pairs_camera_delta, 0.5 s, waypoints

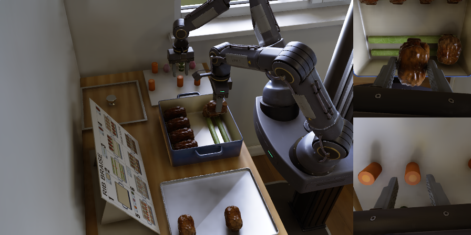R 17 -202 1678, 0 73 68, -98 14 -15, 45. L 154 -51 1405, 0 74 68, -12 -67 73, 49. Base. Camera 1946, 0 -73 -68

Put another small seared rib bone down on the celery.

R: position x=+0 y=+0 z=-1 rotation rx=+0.1 ry=+0.0 rz=+0.0 | L: position x=+9 y=-17 z=+32 rotation rx=+0.6 ry=-3.7 rz=-3.8 grip=-5 | base forward=+0 left=+0 turn_left=+0.0
